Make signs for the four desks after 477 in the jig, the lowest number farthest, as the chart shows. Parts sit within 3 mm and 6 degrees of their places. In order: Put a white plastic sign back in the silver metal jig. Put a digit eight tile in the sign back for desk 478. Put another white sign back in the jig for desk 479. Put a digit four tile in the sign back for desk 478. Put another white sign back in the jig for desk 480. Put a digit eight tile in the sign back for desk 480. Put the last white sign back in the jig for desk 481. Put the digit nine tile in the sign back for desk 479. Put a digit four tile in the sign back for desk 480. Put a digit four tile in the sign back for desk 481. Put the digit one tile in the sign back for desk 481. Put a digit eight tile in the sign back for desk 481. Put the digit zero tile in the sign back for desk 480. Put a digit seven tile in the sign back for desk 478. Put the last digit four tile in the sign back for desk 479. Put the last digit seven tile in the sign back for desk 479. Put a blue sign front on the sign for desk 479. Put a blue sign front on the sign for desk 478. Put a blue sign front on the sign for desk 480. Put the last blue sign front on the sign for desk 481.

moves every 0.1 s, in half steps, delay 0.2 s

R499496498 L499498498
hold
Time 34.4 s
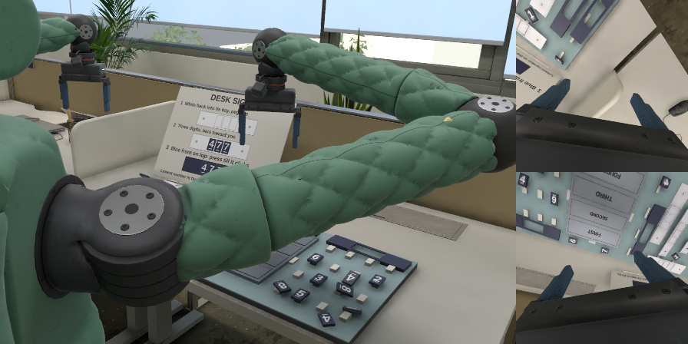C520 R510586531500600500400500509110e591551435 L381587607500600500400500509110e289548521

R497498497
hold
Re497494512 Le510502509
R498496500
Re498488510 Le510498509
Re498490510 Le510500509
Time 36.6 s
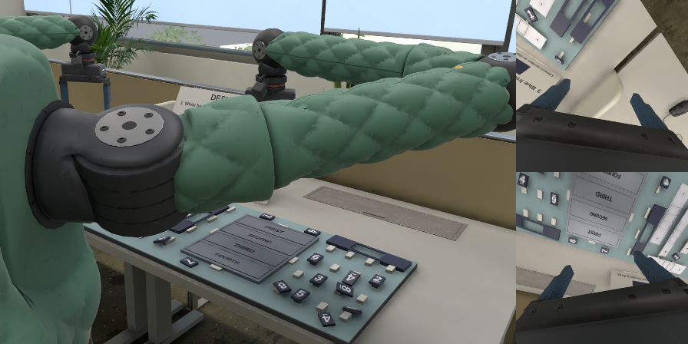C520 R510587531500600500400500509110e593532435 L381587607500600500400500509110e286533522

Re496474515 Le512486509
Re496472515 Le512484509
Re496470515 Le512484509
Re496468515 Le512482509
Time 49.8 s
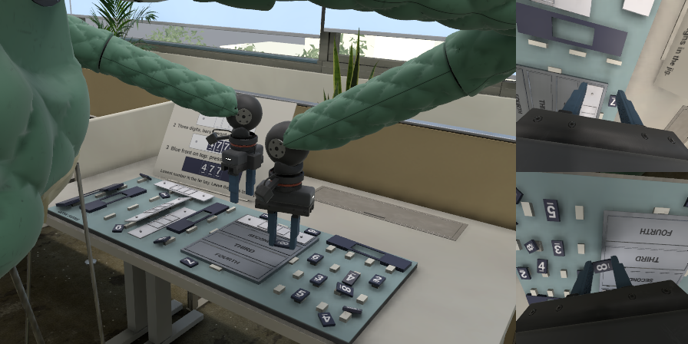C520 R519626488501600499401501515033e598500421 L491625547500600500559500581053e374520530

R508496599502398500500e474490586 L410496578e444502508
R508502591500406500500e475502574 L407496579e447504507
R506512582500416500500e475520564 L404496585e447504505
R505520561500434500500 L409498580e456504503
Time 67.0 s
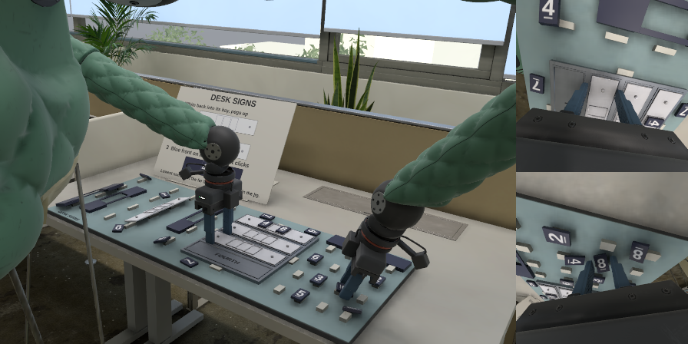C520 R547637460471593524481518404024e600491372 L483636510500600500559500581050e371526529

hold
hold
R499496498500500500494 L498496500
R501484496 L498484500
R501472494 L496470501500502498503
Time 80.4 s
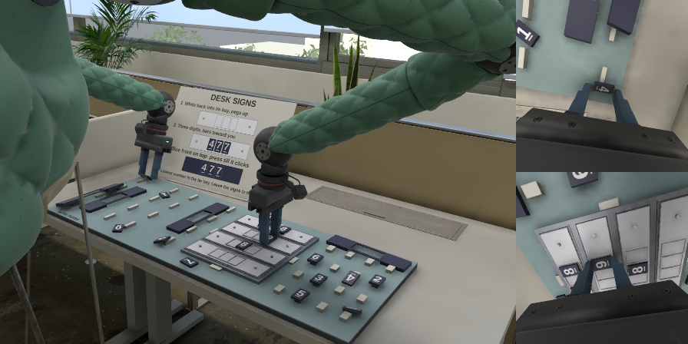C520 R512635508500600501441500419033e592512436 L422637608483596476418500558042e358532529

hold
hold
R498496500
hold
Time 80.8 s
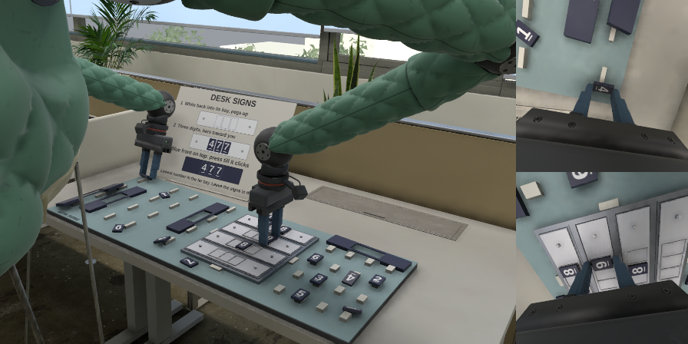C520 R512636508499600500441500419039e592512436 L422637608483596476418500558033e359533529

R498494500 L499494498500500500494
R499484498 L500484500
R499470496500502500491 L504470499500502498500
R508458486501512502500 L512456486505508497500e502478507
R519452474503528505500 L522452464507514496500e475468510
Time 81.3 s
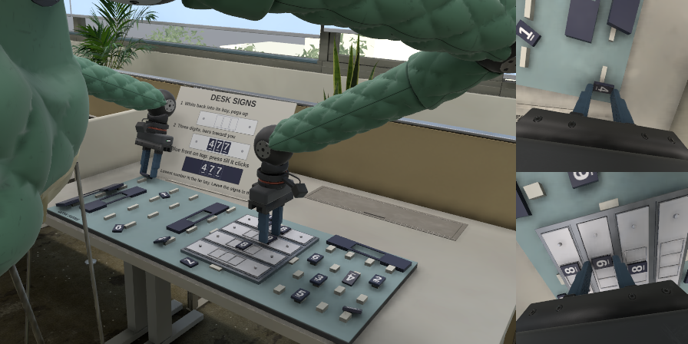C520 R512632508499600501440500420039e592511435 L423634609484596476419501559033e358531529

R541460453506552508500 L542456432511528490500e454470509
R558474434508570508500 L558468403514538485500e452480508
R566488426512580509500 L569480392515544483500e464488503
R569496425514584510500 L573490386513546481500e477498500
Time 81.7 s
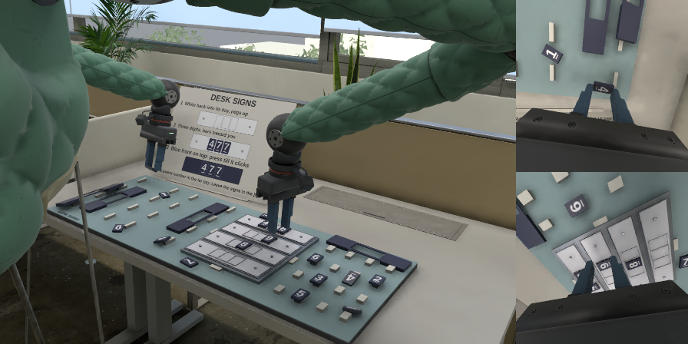C520 R522625497495600507414499450030e598505417 L433626593487599489434500575033e344522533

R567500424515586506500 L574498389512546478500e488506499
R569498425515588504500 L574500389510548478500
R566498426516586502500 L572500388508548477500
R566498426516584500500 L573498386508548475500
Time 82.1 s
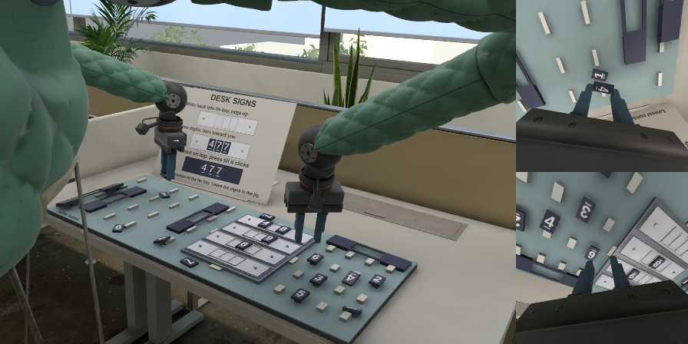C520 R535625484498598519400498502030e601499393 L447626573498600499458500591033e338521533

R558498434515574498500 L572496388506546475500e510522494
R545498445511560497500 L572498388502546476500e518524494
R532498463507542496500 L574500387500546475500e522528493
R520498478503526497500 L572500388498546475500e523536491
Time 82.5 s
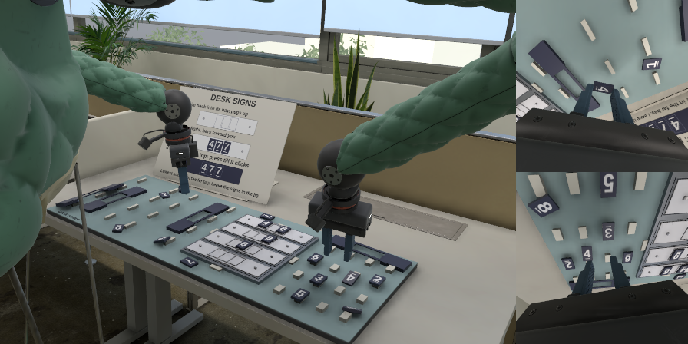C520 R548625469513595527417495555030e601492379 L464626547518598501496500600033e337524532

R509498490502514499500 L572496388498546475500e525536490
R501502496 L572498388496548474500e534542488
L572498388494548476500e541544486
L572496388491546477500e548548483
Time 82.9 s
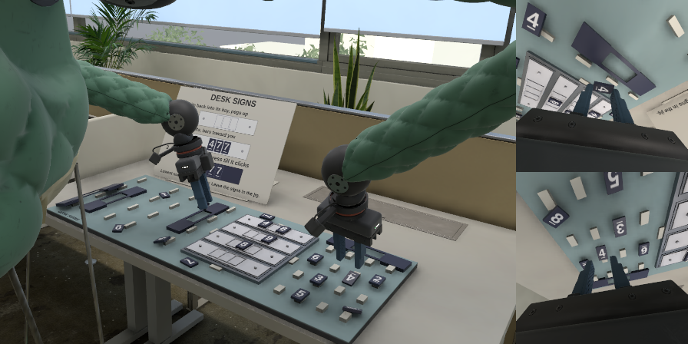C520 R551626468516595527422495562030e601491377 L478626527532594492525499597033e341530530

L560502404490540481500e546546483
L550510420492532483500e544546482
L533516444493522488500e536540482
L519514466496514493500
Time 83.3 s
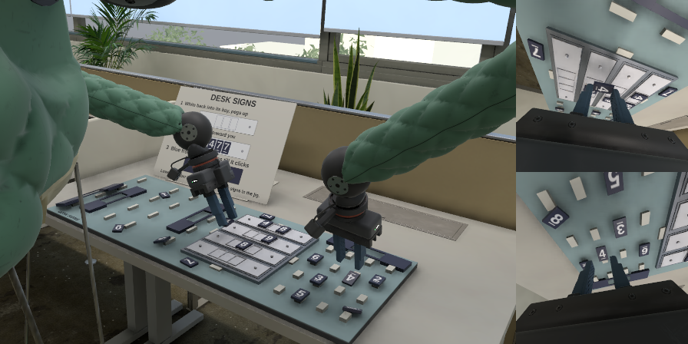C520 R551626468516595527422495562030e601492378 L492628505541588475554499584033e349539527

L509510482
L502506492
L499500498500500500500
L499498498
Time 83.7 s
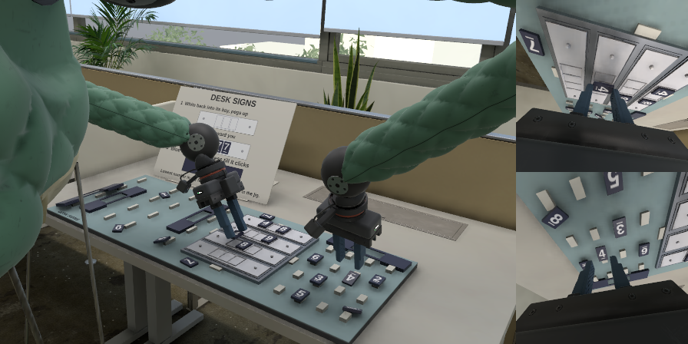C520 R550626468516595527422495562030e601491378 L494630502541587471558500582033e351543525

hold
hold
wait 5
R504528509496498499500 L496506499
R510554517494496500500 L496514501
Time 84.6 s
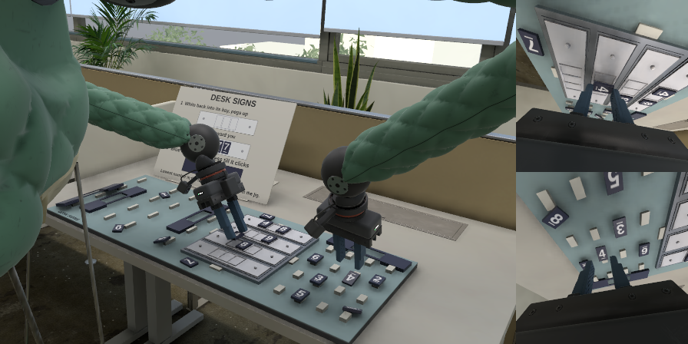C520 R550626468516595527422495562030e601491378 L494630502541586471558500582033e352543525

R510552517 L496518501
R506532510 L498512500
R500516502 L499504498
R499504498 L497498497502500500500
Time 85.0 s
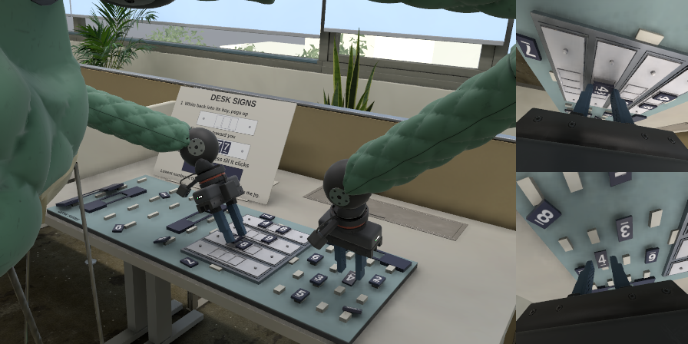C520 R553636471515596524421497561030e601496386 L494634502541586471558500582033e352545524

hold
R498498500500500500487 L498498500500500500510
R498498500 L500498500500500500506
hold
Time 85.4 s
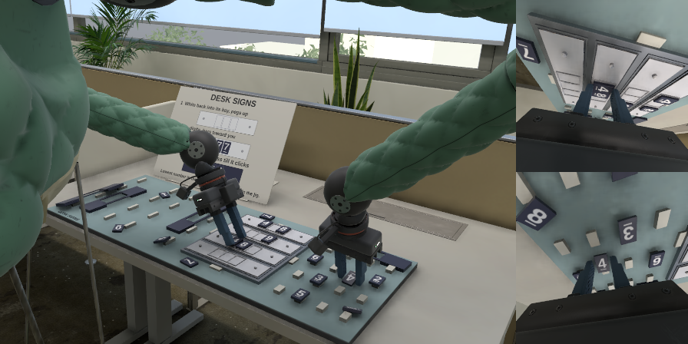C520 R553637471515596525421497561030e601497387 L494634502541587472558500582033e352545524

hold
hold
hold
R499494498500500500494 L496494499
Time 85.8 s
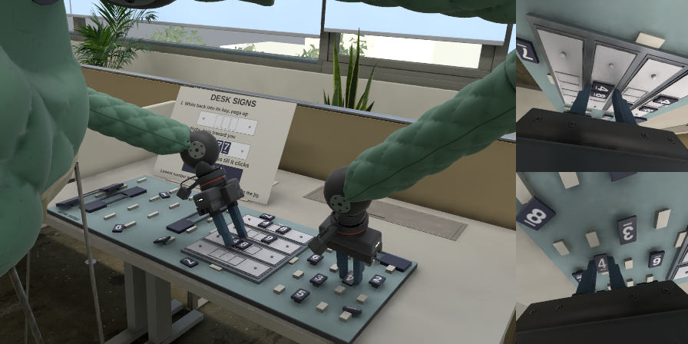C520 R553637471515596524421497561021e601497387 L494634502541587472558500582039e352545524

R495484495 L491484502
R491470494500498500500 L486472507500502500491
R485458496498486500500 L479460519501504502500
R475452502498470500500 L468456535505506505500
R456458511496444501500 L450468566510512511500e491452520
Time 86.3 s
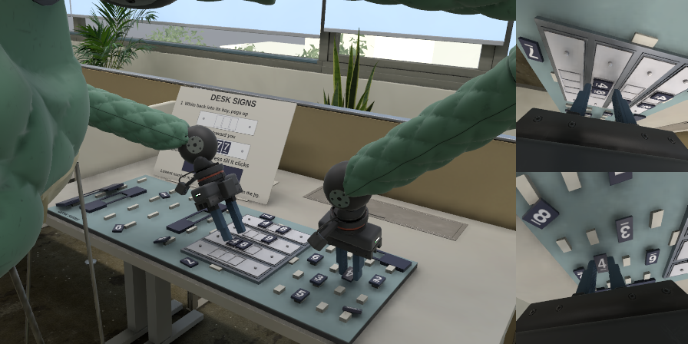C520 R551631471513596524417497556021e601495383 L491628505539587472559500581030e349542526

R438470517493420502500 L430486594513518516500e489450520
R429484521491408502500 L421496606514520518500e490458516
R426492522492402500500 L418500609516522519500e486460513
R427496520490402499500 L418498609516522517500e493462513
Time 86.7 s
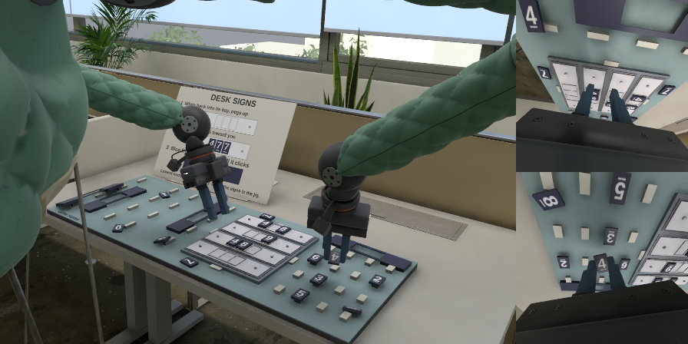C520 R540626474501597524401498511021e601494384 L479626522528593475567500574030e344531530

R427498518490404498500 L419496607516520517500e493464511
R427498518493404496500e497530578 L416494609519520515500e491464510
R427496518495404495500e495528585 L419496607519520515500e494470507
R429496521496406493500 L422498604519520513500e496472507
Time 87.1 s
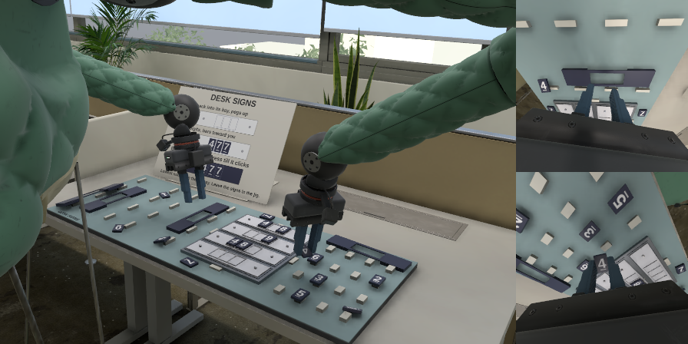C520 R523626479488599512422498438021e601500395 L460626548512598485579500561030e340522533

R425498520496402493500 L421496606519522513500e495476505
R427498518496404491500 L431498590518518511500e499482504
R429496519498406491500 L447496571514514508500
R429496519500406492500 L463498546511510507500
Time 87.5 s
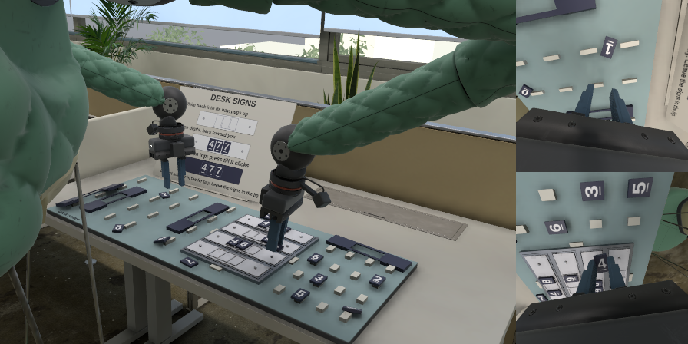C520 R510626483489599502472498404021e599505413 L447626567503600495586500550030e336516534

R427498518502404492500e468522607 L474502528507506504500
R429498519504406493500e464518606 L489502512
R431498517506408493500e460516601 L495502503
R438508515506418493500 L499500498
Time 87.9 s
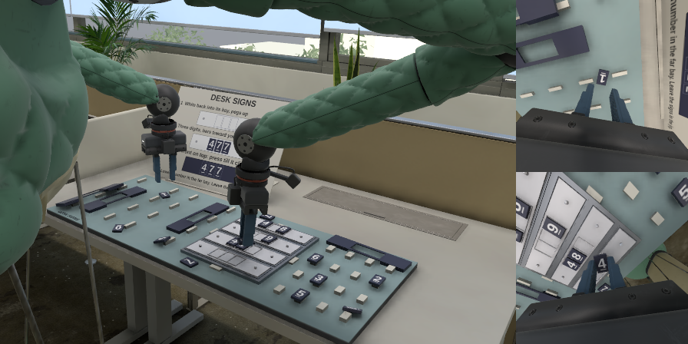C520 R494626488496600497547499412021e593510434 L441627574500600500589500546030e334514534

R449518512505434495500
R465522508503456497500
R478516505502474499500
R489510501502486500500
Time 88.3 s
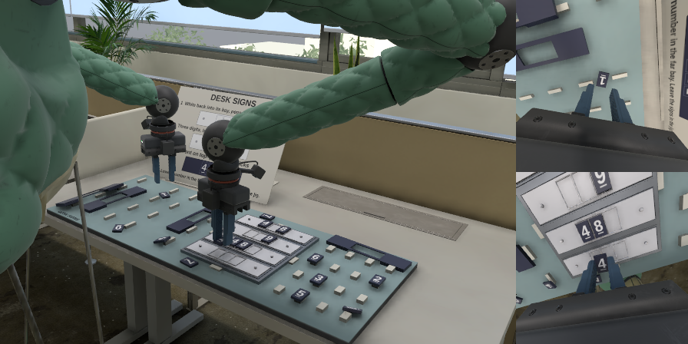C520 R485630491500600499578499437021e586513448 L441627574500600500589500546030e335515534

R496506499
hold
hold
hold
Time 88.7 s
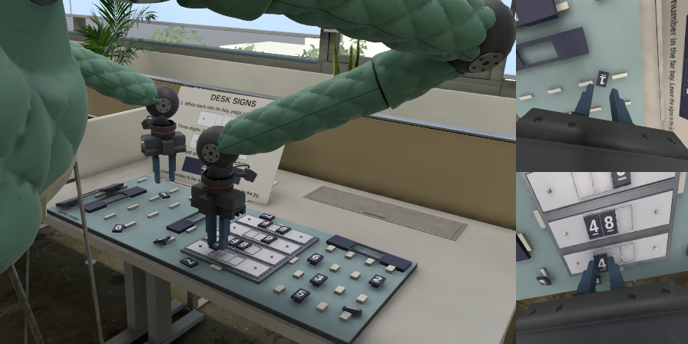C520 R484632491500600500582500442021e585514450 L441627574500600500589500546030e335514534

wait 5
R499506498 L499498498500500500512
R500514498 L498498500500502500500
R499516498 L498498500500514500500
R499512498 L498498500500532500500
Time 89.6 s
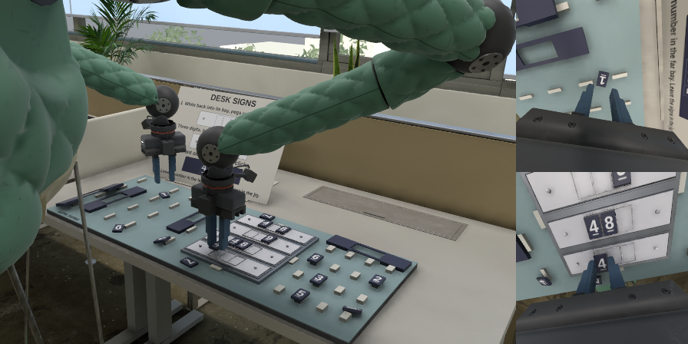C520 R484633491500600500581500442021e585515450 L441628574500600500589500546042e335515534

L496502499500562500500e518506501
R498500500 L496504499500588500500
L498504501500602500500e517508498
L498504501500604500500
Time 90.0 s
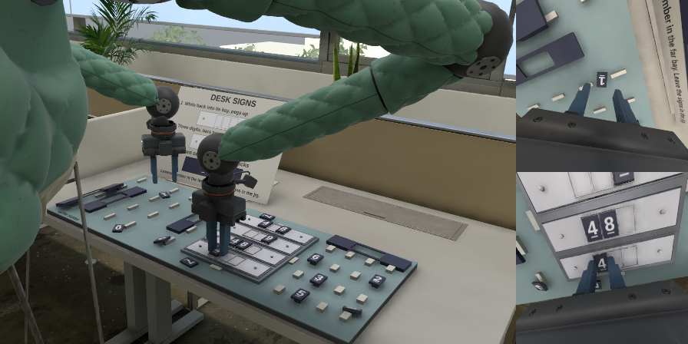C520 R484635491500600500582500442021e585516451 L441628575500600500599500516042e335514534

L498504501500602500500e519508499
L496506499500600500500
R499498498 L496502501500588498500e516508500
L496502499500570498500
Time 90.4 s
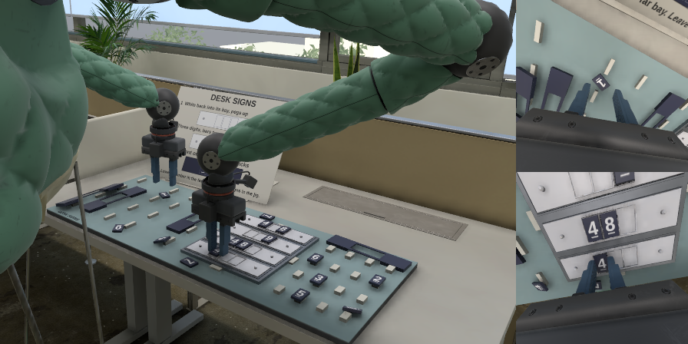C520 R484635491500600500581500442021e584516451 L441630575500600500583500444042e337514534

L498498500500548500500
L499502498500530500500
L498512500500514500500
L496528499
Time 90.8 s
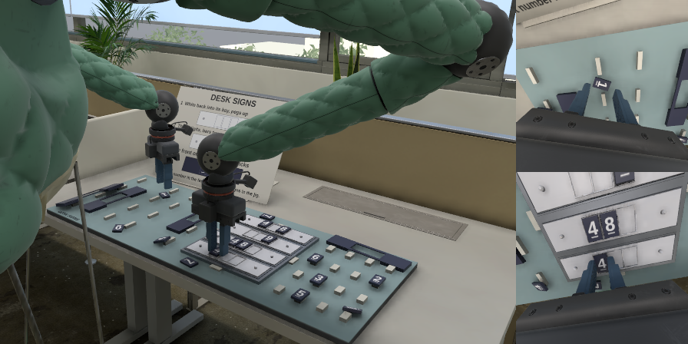C520 R484635491500600500582500442021e584516451 L441631575500600500550500414042e337514534

L499530498
L499526498e524524496
L499514498
L496506499
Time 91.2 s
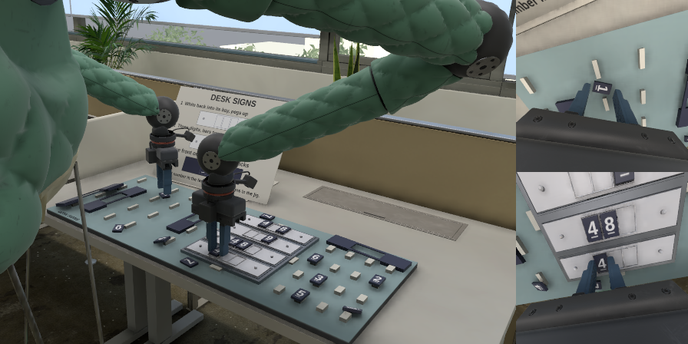C520 R484635491500600500582500442021e584516451 L441636575500600499547500412042e339518533

L498500500
R497498497500502498510 L499498498502500500487
R497498497500502498506
R499498498500500500500
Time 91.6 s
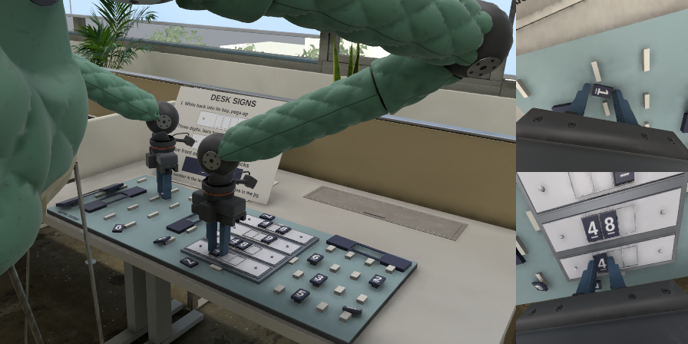C520 R484635491500600500581500442021e584516451 L441638576500600500547500412042e339518533

hold
hold
hold
L498496500500500500494
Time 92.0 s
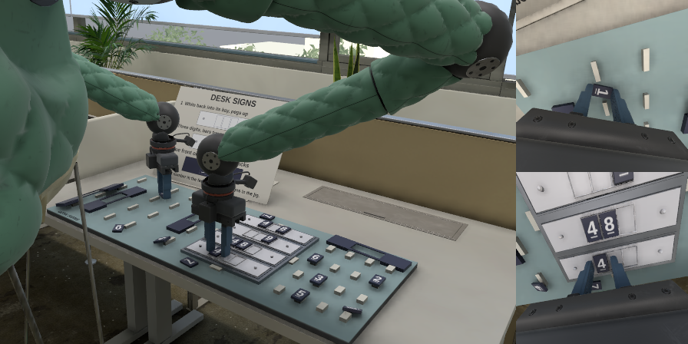C520 R484636491500600500581500442031e584516451 L441638575499600500547501412033e339518533

hold
R496494499 L499494498
R497484497 L499484498
R501470496500500500515e501482502 L499470496
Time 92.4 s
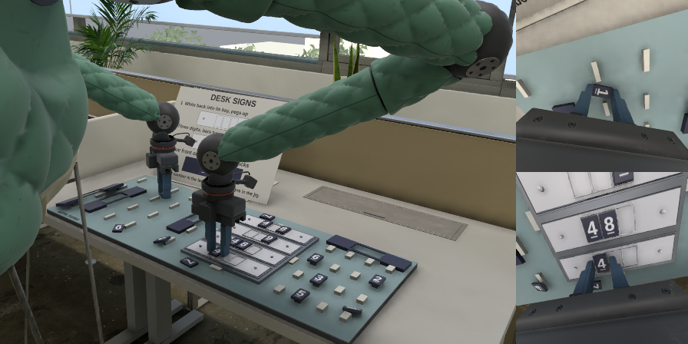C520 R484635491500600500581500442027e584516451 L441638575499600500547500412033e339518534

R513458489498498501500 L506456483500490498500
R530454479495496503500 L518452463500478498500
R562464458488492507500 L536454431500458500500
R587478442485488511500 L553460406500442502500e532494502
